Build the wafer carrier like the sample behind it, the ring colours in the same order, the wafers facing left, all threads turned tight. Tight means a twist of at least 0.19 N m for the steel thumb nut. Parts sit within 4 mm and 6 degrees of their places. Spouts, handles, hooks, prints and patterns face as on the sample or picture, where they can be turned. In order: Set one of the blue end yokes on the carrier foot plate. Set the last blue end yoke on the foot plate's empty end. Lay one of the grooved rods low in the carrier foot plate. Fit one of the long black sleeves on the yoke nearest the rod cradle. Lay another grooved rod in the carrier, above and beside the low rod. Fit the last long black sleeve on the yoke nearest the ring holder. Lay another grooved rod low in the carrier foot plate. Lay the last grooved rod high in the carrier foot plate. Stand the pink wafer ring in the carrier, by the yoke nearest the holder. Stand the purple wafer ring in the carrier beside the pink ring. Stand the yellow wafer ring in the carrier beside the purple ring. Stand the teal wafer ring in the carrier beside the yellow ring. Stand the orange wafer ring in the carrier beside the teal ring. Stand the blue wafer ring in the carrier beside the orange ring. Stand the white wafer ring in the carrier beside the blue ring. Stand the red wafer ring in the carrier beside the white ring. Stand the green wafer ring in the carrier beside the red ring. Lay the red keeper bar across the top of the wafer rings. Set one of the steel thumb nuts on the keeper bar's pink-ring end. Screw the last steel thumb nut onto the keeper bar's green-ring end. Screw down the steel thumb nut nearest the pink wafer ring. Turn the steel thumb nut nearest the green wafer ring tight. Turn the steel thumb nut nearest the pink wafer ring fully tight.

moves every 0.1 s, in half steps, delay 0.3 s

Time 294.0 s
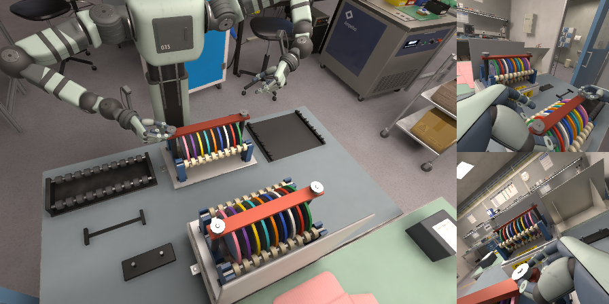C551 R465637385598512514515501401012t510522602i513557606m506537553r491537546e352610420 L533616422416554493492501600034t513492604i513429605m506464562r492467555e569567517

Rt501491503i499508500m500499505r500499504
Rt501486503i499510500m500499506r501497505
Rt502483503i499509500m500499506r501498506
Rt502482502m500500505r500499505
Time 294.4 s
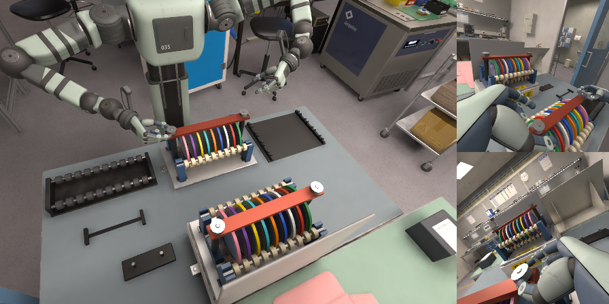C551 R465637384598512514514500401017t511520602i513562606m506537554r491536547e352610420 L533616422416554493492500600034t513492604i513429605m506464562r492467555e569567517

Rt501494500
Rt500502500m500501502r500500502
Rt499505500
Rm500500501r500500501
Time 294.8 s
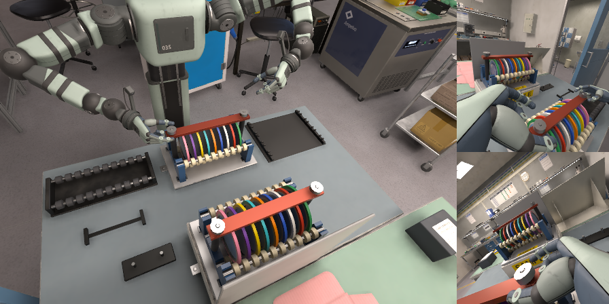C551 R467637385598513514514500401038t513503605i512570606m506536561r491534554e353610419 L535616422416554493492500600034t513492604i513429605m506464562r492467555e569567517

Rt500502500
hold
hold
hold
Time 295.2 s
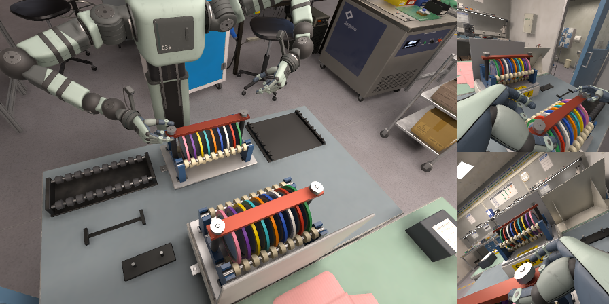C551 R466637385598513514514500401034t512507605i512570606m506536562r491534555e353610419 L534616422416554493492500600034t513492604i513429605m506464562r492467555e569567517

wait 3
R498494502
R494486501
R490476500498498502500
R486470502497496506500
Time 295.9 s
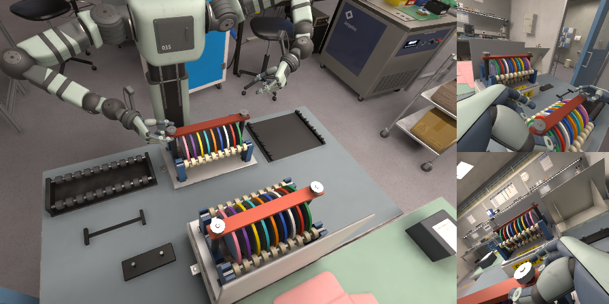C551 R466637385598513514514500401033t513508605i512570606m506536562r491534555e353610419 L534616422416554493492500600034t513492604i513429605m506464562r492467555e569567517

R482466501496490510500
R479464503494482515500
R477466503493478521500
R475466502492478523500
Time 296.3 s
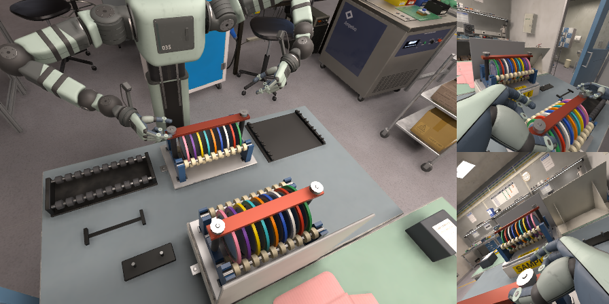C551 R464632385597516516517499401033t513508605i512570606m506536562r491534555e349606422 L534616422416554493492500600034t513492604i513429605m506464562r492467555e569567517

R477466503492476523500
R477466503492476523500
R477466503492476523500
R477468505490476523500
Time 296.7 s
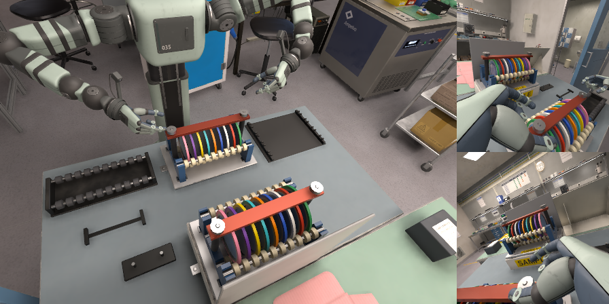C551 R459626386590531530532498405033t513508605i512570606m506536562r491534555e345601427 L534616422416554493492500600034t513492604i513429605m506464562r492467555e569567517

R481470505493478521500
R483474503495482517500
R490482502496488512500
hold
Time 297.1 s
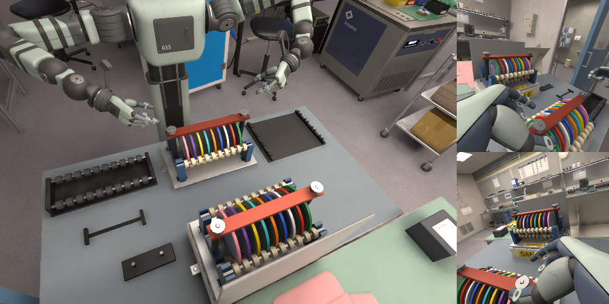C551 R454620386578547542548498412033t513508605i512570606m506536562r491534555e345598427 L534616422416554493492500600034t513492604i513429605m506464562r492467555e569567517

hold
hold
hold
hold
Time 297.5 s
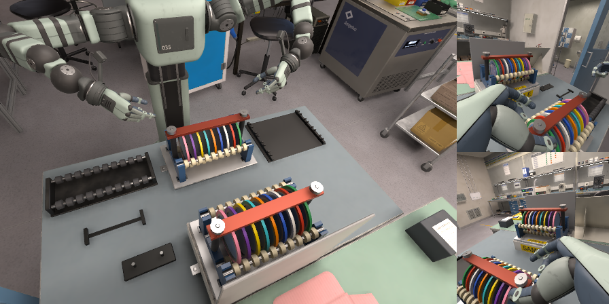C551 R452617387571553546554500416033t513508605i512570606m506536562r491534555e346596426 L534616422416554493492500600034t513492604i513429605m506464562r492467555e569567517

R499498504
hold
hold
hold
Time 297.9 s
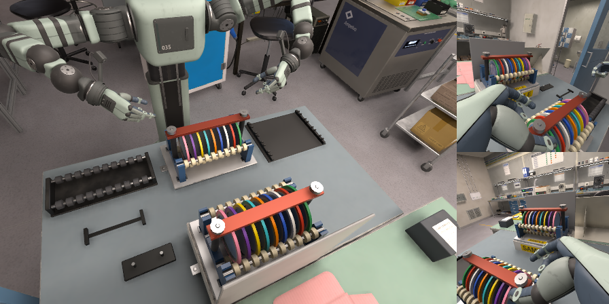C551 R452617387571553546554500416033t513508605i512570606m506536562r491534555e346596426 L534616422416554493492500600034t513492604i513429605m506464562r492467555e569567517

hold
hold
hold
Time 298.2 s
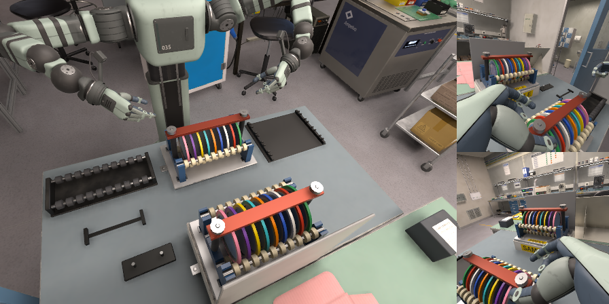C551 R452617387571553546554500416033t513508605i512570606m506536562r491534555e346596426 L534616422416554493492500600034t513492604i513429605m506464562r492467555e569567517

hold
hold
hold
hold
R499500504
done
